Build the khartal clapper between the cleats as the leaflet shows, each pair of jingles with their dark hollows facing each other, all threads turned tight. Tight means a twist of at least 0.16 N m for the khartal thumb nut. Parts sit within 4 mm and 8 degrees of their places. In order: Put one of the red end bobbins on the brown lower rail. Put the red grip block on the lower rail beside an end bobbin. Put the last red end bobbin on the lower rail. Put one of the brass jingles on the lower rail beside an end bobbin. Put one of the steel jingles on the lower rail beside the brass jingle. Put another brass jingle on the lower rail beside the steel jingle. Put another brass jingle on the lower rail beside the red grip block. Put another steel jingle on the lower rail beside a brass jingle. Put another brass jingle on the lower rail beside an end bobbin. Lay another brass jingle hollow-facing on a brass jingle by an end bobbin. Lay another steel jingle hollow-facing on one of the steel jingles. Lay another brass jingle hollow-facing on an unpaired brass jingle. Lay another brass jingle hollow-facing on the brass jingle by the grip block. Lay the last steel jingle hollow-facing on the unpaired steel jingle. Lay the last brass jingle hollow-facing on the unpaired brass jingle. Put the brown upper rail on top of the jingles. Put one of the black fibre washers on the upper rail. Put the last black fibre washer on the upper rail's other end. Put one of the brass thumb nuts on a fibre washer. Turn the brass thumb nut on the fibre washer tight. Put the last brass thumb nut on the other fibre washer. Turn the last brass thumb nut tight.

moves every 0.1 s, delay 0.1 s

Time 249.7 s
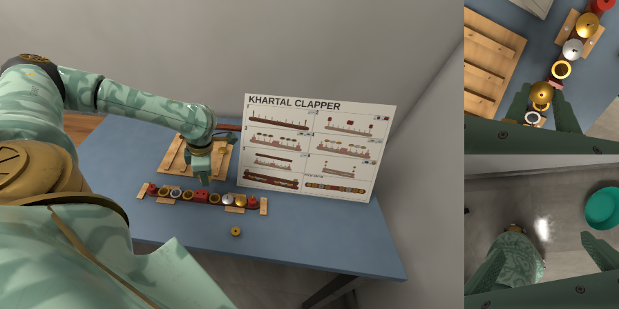C546 R588661141500600499502499400110e566609211 L480626342500600500502500400033e415544337 E543546

L511513486500512500500e515502508
L507519492500507500500
L503514496
L501505498500501499500
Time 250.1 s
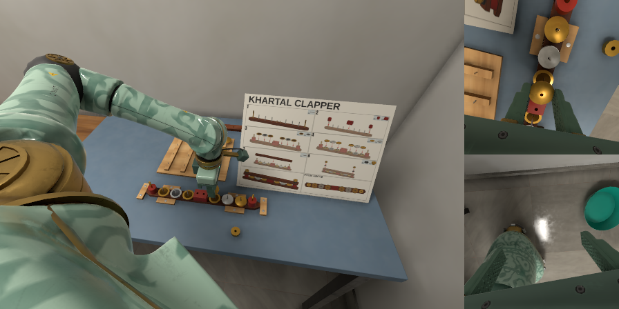C546 R588661141500600499502499400110e566609211 L485632337499600500486500401033e420545339 E543546

hold
L499499500500500500500
hold
hold
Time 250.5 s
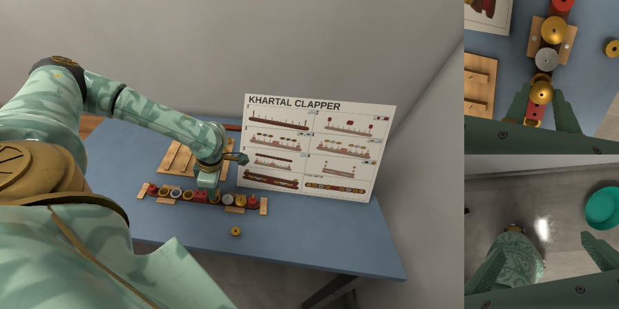C546 R588661141500600499502499400110e566609212 L485633337500600500485500401033e420545339 E543546

L500500500
L501502500
L501506500
L500510500
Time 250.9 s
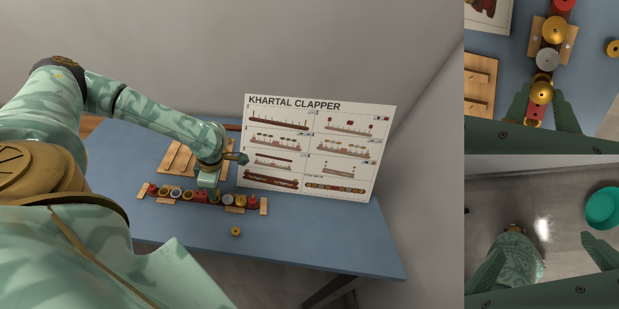C546 R588661141500600499502499400110e566609212 L485634337500600500486500401033e421546340 E543546

L499515500
L499518500
L500512500
hold
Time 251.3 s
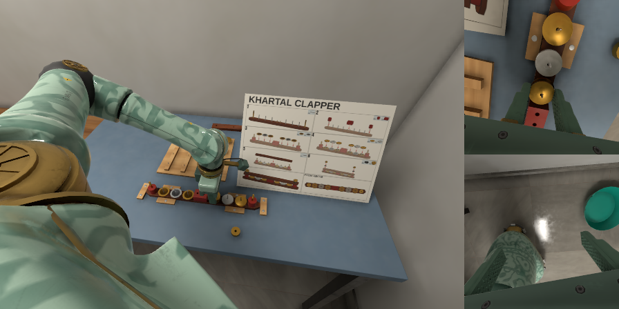C546 R588661141500600499502499400110e566609211 L485640337500600500486500401033e423548340 E543546

hold
L500500500500500500515
hold
hold
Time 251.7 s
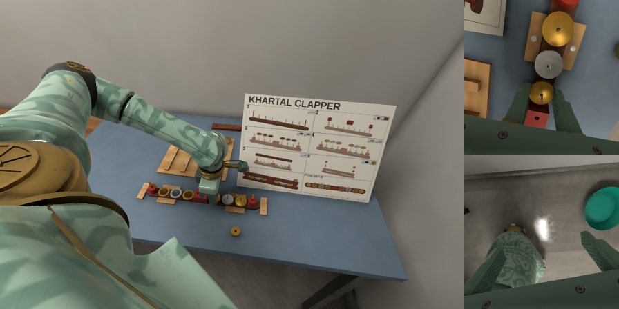C546 R588661141500600499502499400110e566609211 L485640337500600500486500401048e423548340 E543546

hold
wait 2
L500487500
L500473500
L499466503500498500500
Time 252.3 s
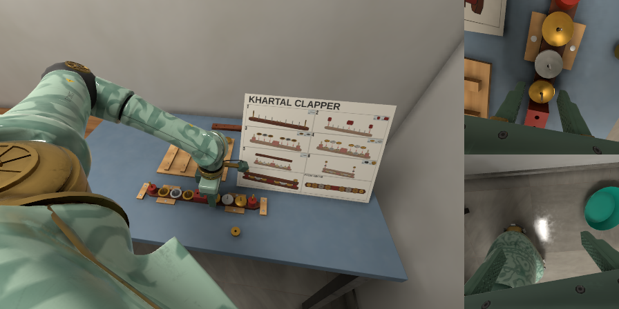C546 R588661141500600499502499400110e566609211 L485637337500600500486500401048e421546339 E543546

L499468508500495500500
L499480517500489500500
L498494525500484501500
L497502529500482501500
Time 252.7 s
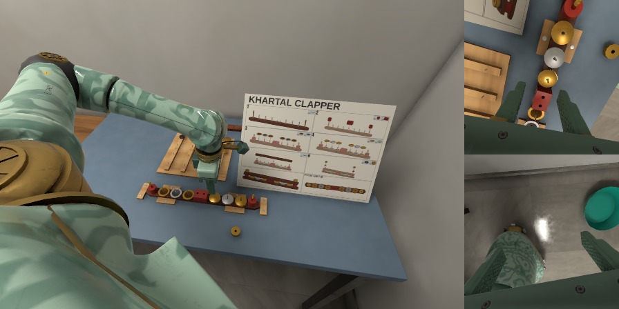C546 R588661142500600499502499400110e566609212 L484626343500600500497500400048e418543339 E543546

L497503529500482500500
L497503528500482499500
L496504529500482500500
L496504529500482500500
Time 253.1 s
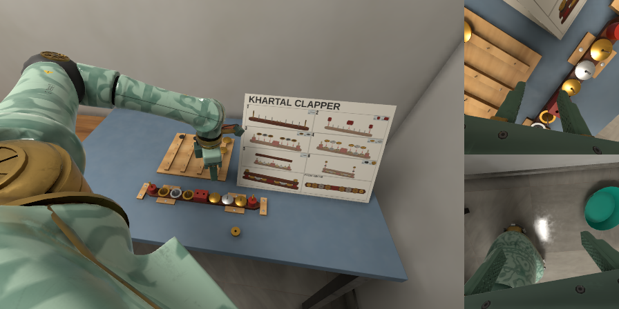C546 R588661142500600499502499400110e566609212 L483628355500600500524500403048e420544339 E543546

L497503529501482500500
L498503529501482500500e510498505
L498504529501482500500
L500504529501482500500
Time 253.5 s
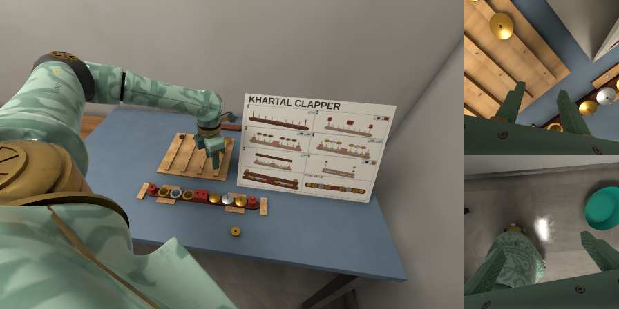C546 R588661141500600499502499400110e566609211 L482629368499600500550500413048e424543341 E543546

L502504528500481499500
L505504527500482499500
L508504525501482500500
L512505524501482500500
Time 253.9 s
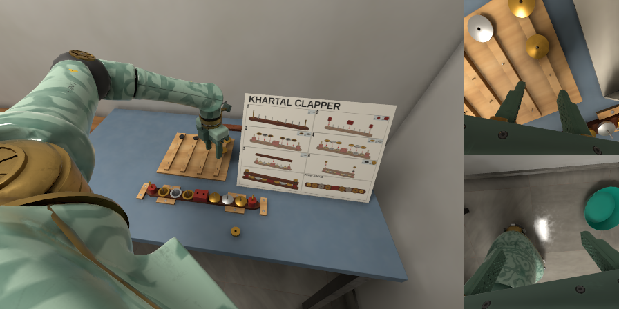C546 R588661141500600499502499400110e566609211 L483632380500600499572500431048e432545344 E543546

L514506522501483500500
L513505519501485500500
L510504515501488500500
L505502508500493500500
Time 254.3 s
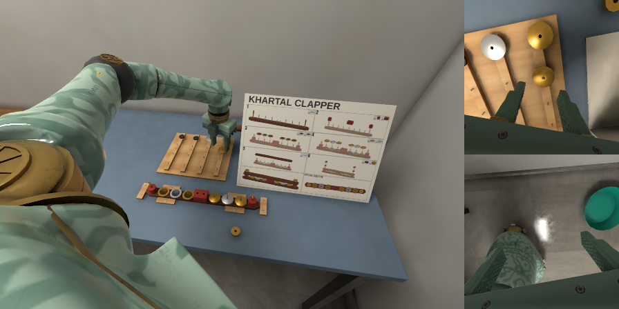C546 R588661141500600499502499400110e566609211 L489634389500600500587500450048e442548346 E543546

hold
L500499500
hold
L500500500
L500506499
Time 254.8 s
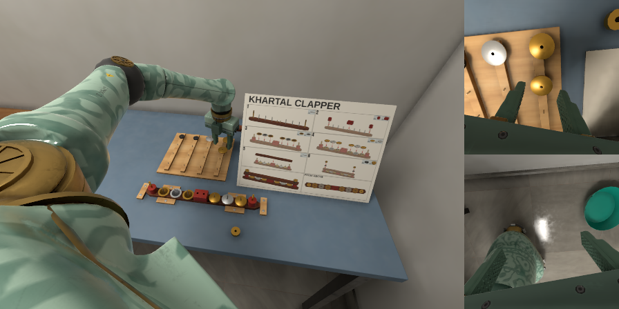C546 R588661141500600499502499400110e566609211 L490634391499600500589500454048e443548346 E543546

L499512499501500500500
L499514499
L500513500
L500508500
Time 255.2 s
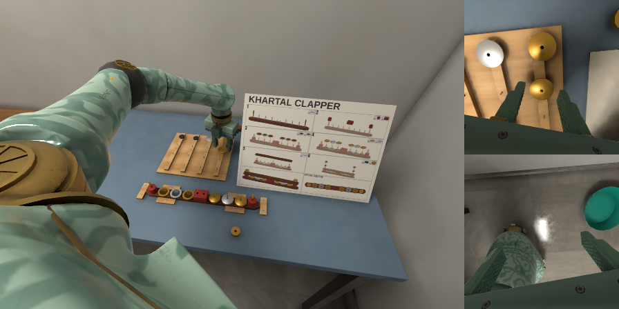C546 R588661141500600499502499400110e566609211 L490639391499600500589501454048e444551346 E543546

hold
hold
hold
hold
L500499499500500500460
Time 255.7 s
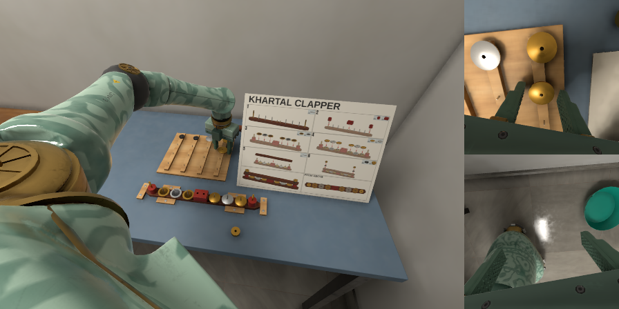C546 R588661141500600499502499400110e566609211 L490641391499600500589501454048e444551346 E543546

L500499499500500500460
L499500500500500500465
hold
hold
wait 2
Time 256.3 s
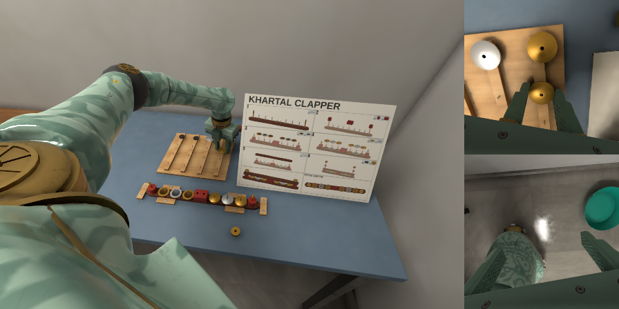C546 R588661141500600499502499400110e566609211 L489641391499600500589501454035e444551346 E543546

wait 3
L499487499e496490501
L498475498500501499500
L493475491500507500500
L487482483500513500500
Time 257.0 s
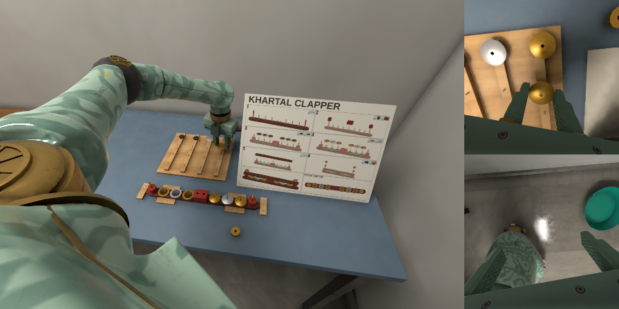C546 R588661141500600499502499400110e566609212 L488633389500600501586501450035e439546346 E543546

L484489479499516500500
L483494478499518501500
L485496476499518501500
L487495475499518500500
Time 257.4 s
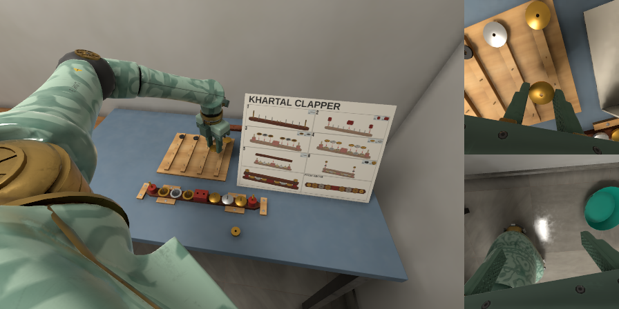C546 R588661141500600499502499400110e566609211 L481630379500600501571501429035e427544342 E543546

L488495474500518500500
L488495474500517500500
L488495474499517501500
L488496475499517501500
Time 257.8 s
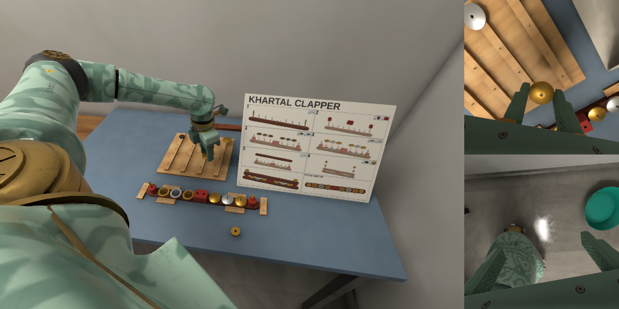C546 R588661141500600499502499400110e566609211 L476628368500600501550501413035e417543338 E543546

L488497475500517500500
L489497474500518500500
L489498474499518501500
L488499474499517501500
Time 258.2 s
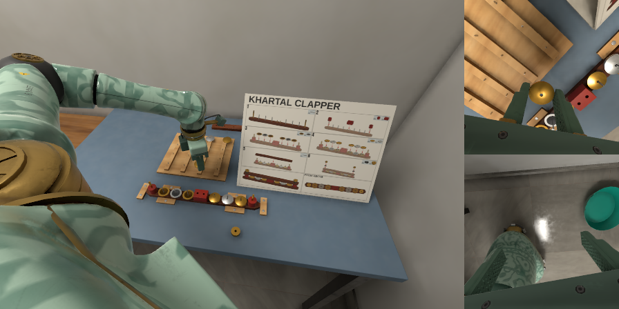C546 R588661141500600499502499400110e566609212 L471626357500600501525501403035e409542333 E543546

L488500474499517500500
L488500474500518500500
L488501473500518500500
L489504475500516501500
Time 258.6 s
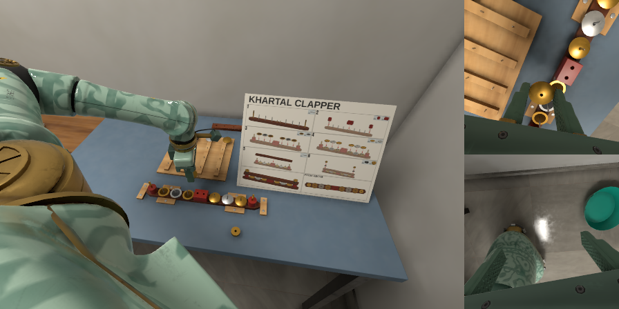C546 R588661141500600499502499400110e566609212 L466626346500600501498501400035e402542328 E543546

L492513481499512501500
L495519489499507500500
L498514495500503500500
L499505498500501500500
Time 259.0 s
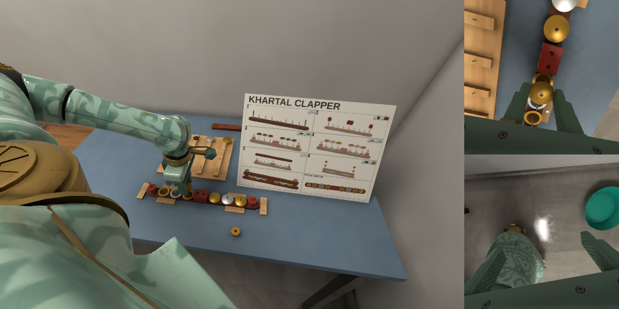C546 R588661141500600499502499400110e566609211 L464632340500600500485500401035e402543327 E543546

hold
hold
L500500500
L500502501
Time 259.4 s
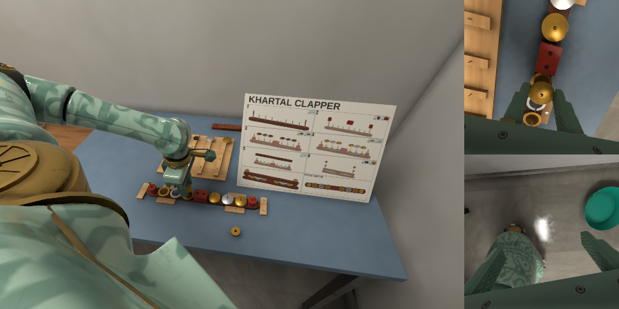C546 R588661141500600499502499400110e566609211 L463633340500600500485500401035e402543327 E543546

L500506500
L500510500
L500515500
L500518500
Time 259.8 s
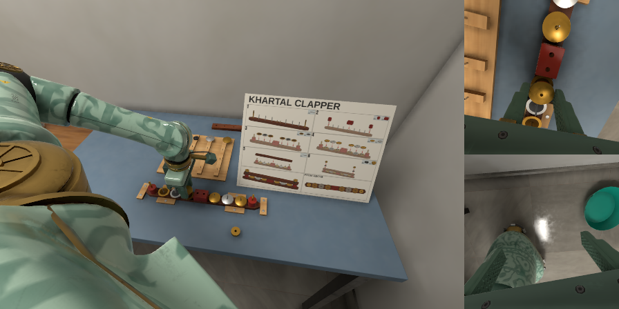C546 R588661141500600499502499400110e566609212 L464637340500600500485500401035e404544329 E543546

L500512500
hold
hold
hold
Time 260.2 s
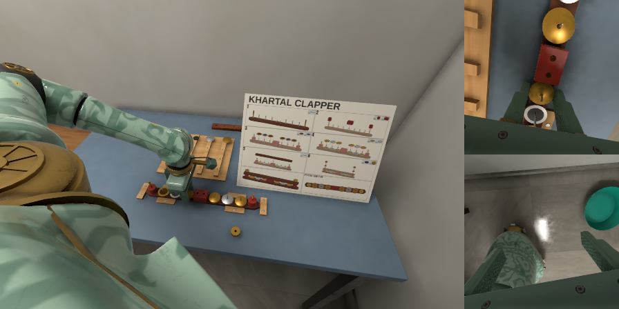C546 R588661141500600499502499400110e566609212 L464640340500600500485500401035e405545330 E543546

hold
L500500500500500500513
hold
hold
hold
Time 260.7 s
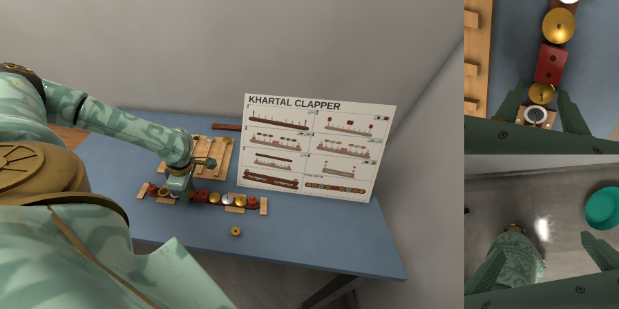C546 R588661141500600499502499400110e566609211 L464640340500600500485500401048e405545330 E543546

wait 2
L500486500
L500473500
L500466503500498500500
L502468509500495500500
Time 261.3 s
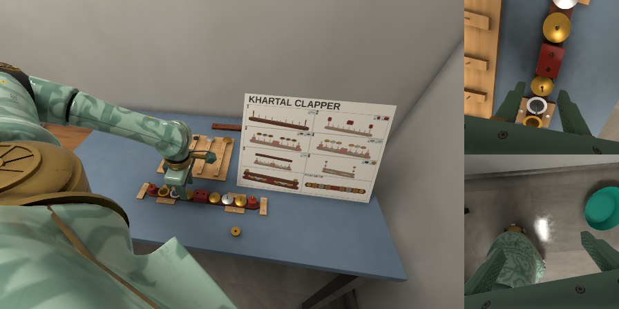C546 R588661141500600499502499400110e566609212 L464631341500600500486500401048e401542327 E543546

L504481520500489500500
L505496530500484500500
L506503534500482500500
L506504535500482500500
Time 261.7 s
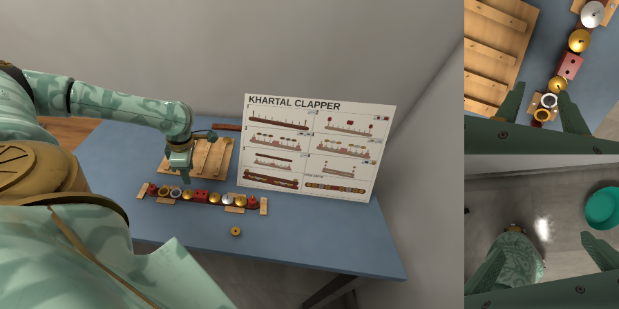C546 R588661141500600499502499400110e566609211 L466627352500600500508500400048e404542329 E543546

L506503534500482500500e516499514
L507503534500482500500
L507503535501482500500
L506505534501482499500
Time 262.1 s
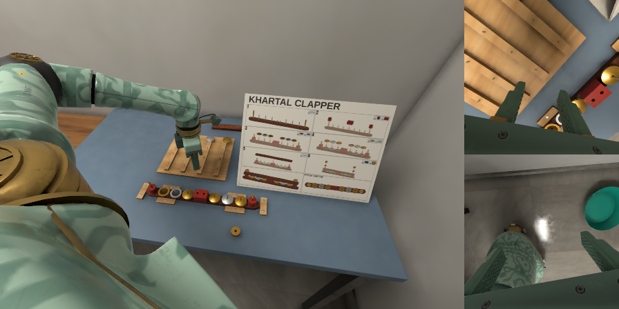C546 R588661141500600499502499400110e566609211 L469629367499600500534500406048e412543335 E543546

L506504534501482499500
L506504534500482500500
L507504534500482500500
L507504534501482500500
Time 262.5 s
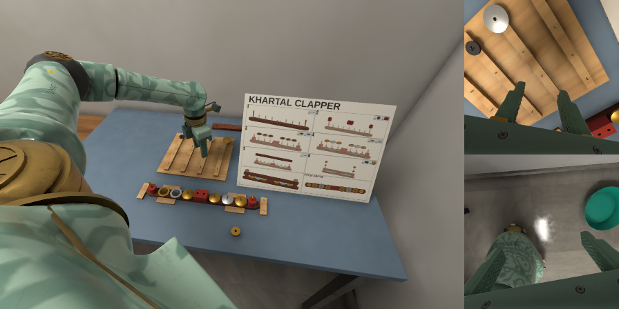C546 R588661141500600499502499400110e566609211 L472631382500600499559499419048e422544341 E543546

L506504534501482500500
L506504534501482500500
L506504534501482500500
L506504534501482500500
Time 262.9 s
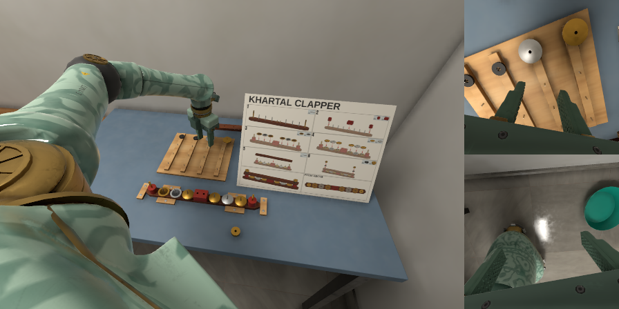C546 R588661141500600499502499400110e566609211 L474633398500600500579500438048e436548345 E543546

L505504529501485500500
L504503522501488500500
L502502512501493500500
hold
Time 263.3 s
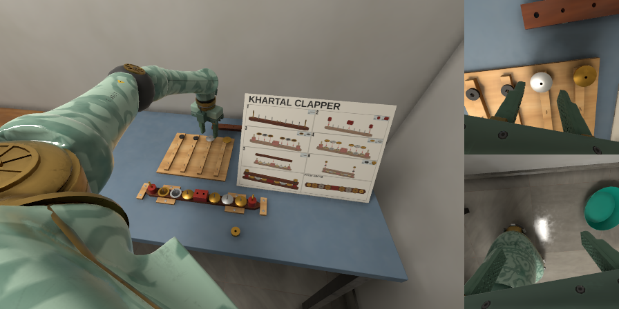C546 R588661141500600499502499400110e566609211 L476634407500600500589500454048e449552346 E543546

hold
hold
L499506500
L499512500
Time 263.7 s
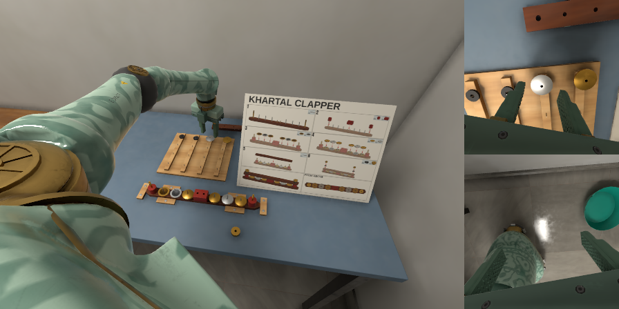C546 R588661141500600499502499400110e566609211 L476635408500600501589500454048e449553346 E543546

L500515500
L501513500
L500508499
hold
